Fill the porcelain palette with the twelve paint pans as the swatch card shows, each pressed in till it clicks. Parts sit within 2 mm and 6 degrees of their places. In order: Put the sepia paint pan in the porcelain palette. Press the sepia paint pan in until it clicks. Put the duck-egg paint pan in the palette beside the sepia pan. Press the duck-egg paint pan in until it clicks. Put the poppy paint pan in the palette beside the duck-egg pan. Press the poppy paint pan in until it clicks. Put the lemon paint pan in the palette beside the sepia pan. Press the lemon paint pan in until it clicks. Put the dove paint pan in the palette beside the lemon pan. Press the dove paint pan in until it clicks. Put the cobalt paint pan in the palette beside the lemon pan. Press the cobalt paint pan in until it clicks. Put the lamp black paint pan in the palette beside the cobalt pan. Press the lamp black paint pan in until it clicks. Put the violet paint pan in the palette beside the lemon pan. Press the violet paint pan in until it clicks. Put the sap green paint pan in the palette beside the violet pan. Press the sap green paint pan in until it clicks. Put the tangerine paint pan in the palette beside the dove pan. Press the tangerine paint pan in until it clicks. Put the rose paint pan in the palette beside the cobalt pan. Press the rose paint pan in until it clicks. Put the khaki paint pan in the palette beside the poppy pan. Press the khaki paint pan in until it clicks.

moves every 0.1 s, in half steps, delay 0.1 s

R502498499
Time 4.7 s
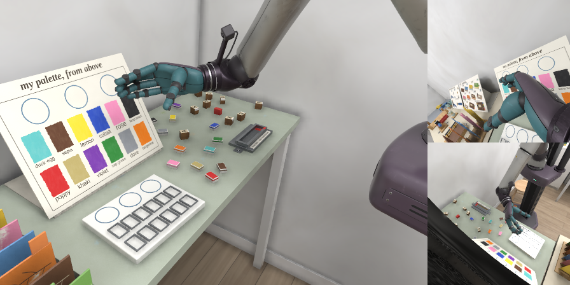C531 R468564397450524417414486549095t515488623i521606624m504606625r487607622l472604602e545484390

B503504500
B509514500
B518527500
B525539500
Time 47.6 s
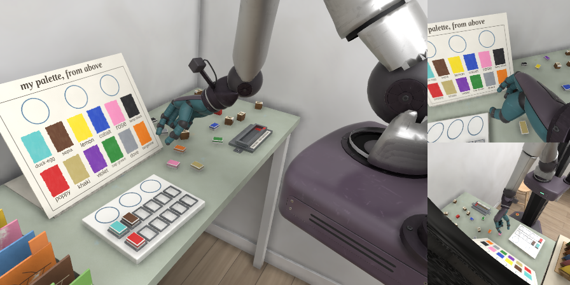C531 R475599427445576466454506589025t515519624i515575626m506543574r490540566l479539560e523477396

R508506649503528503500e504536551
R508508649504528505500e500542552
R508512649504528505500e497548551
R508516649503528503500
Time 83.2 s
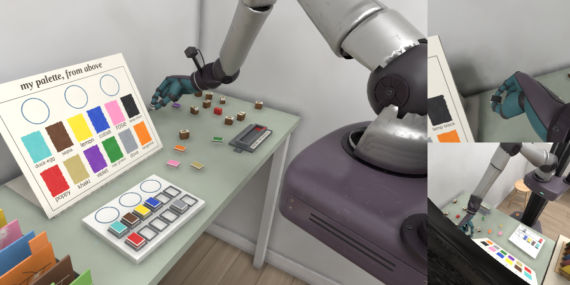C531 R463602472433568470455495589006t515531624i516560625m507544564r490541557l479541552e530497420

R520490453501520504500m500501499r499501499l500501499
R519490455501518502500
R515492456501514502500
R516492460499514502500
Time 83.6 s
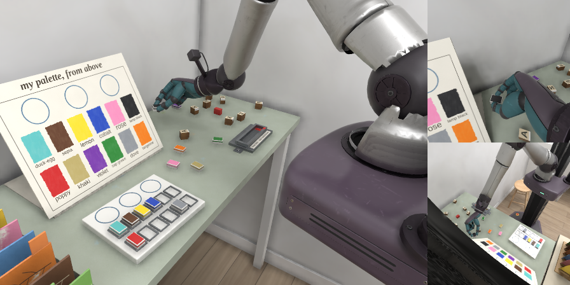C531 R465601466429567477465494593006t515531624i516560625m507545563r490542556l478541551e529492417

R516494458499514502500
R516494458501514502500
R516494458501514502500
R516494458501514502500
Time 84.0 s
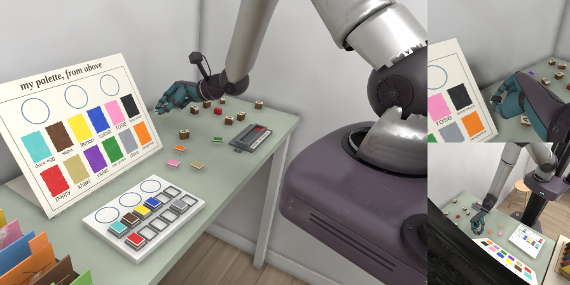C531 R468600458426566484474494596006t515531624i516560625m507545563r490542556l478542551e527488412

R516496454501514502500
R517496450501514502500
R518496445501516502500
R521496440499518502500
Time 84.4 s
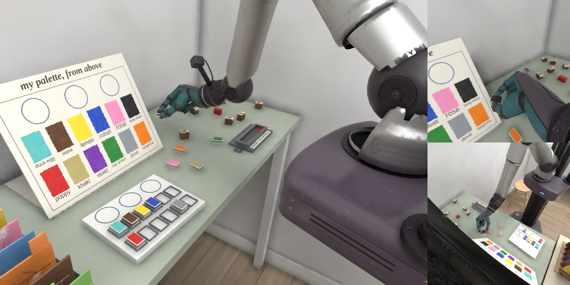C531 R470599451425565490481493598006t515531624i516560625m507545563r490542556l478542551e525486409

R523498433498520501500
R524498427498522501500
R523498423500522500500
R523500423500522500500
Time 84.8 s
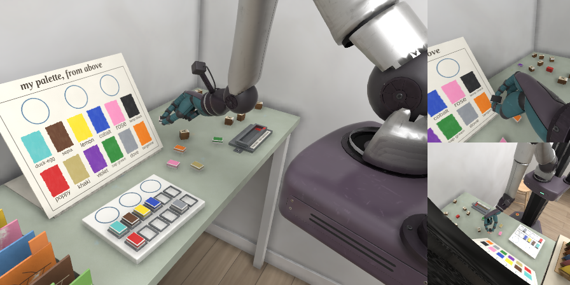C531 R474599439423564500495494600006t515531624i516560625m507545563r490542556l478542551e521483401

R523502423500522500500
R521502426498522499500t503516495r500501499
R520502428498522499500e464500452
R518502431498522499500e465500449
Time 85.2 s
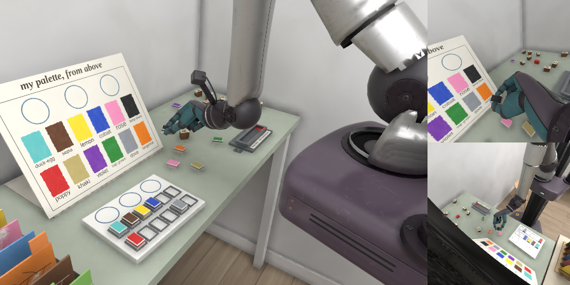C531 R478599427424565509508495600006t516531624i516560625m507545563r490543556l478542551e515482394

R519504433498520499500
R517506435497520497500
R516506438497522497500
R514508438497522497500
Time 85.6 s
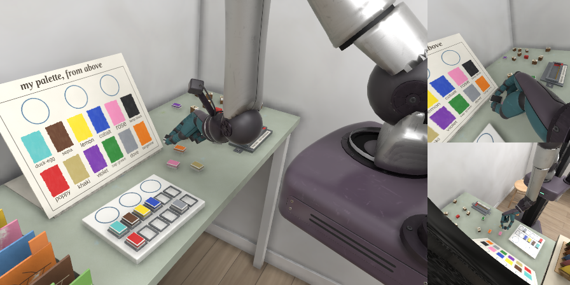C531 R480600417427566516518496598006t516531624i516560625m507545563r490543556l478542551e511482388

R513508441497522497500
R511510443497522497500
R510512445496524495500
R508514446496524495500
